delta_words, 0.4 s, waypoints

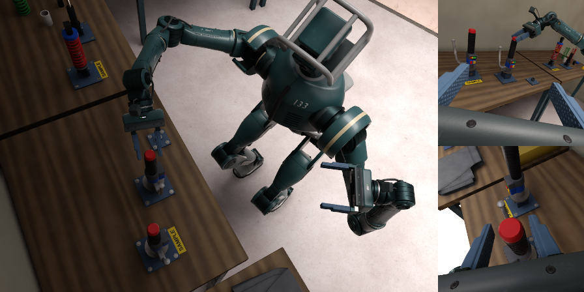R -101 970 475, 19 60 -78, -97 0 -24, 48. L 387 923 380, -99 7 13, 13 0 99, 110. Base. Camera 1227, 9 88 46, 99 -10 0

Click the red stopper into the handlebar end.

R left 9 up 25 away 37 ccw 1 open 12 L right 0 B500499500
